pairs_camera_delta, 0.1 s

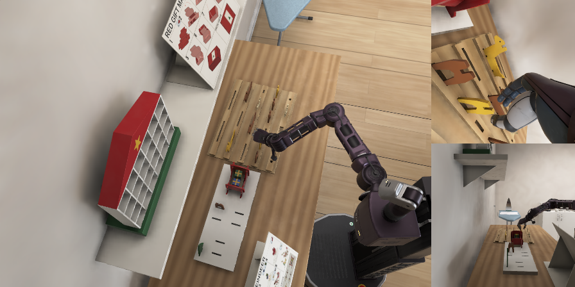R 225 -26 1852, 23 -7 97, -95 -25 20, 23, tips 12 22 104, 18 57 105, 4 57 105, -10 58 103, -23 59 92. Base. Camera 1794, -8 -42 -90

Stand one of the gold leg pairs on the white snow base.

position x=+0 y=+7 z=+15 thumb thumb_x=+0 thumb_y=+0 thumb_z=+0 index index_x=+0 index_y=+0 index_z=-1 ring ring_x=+0 ring_y=+1 ring_z=+0 little little_x=+0 little_y=+1 little_z=+0 | base forward=+0 left=+0 turn_left=+0.0
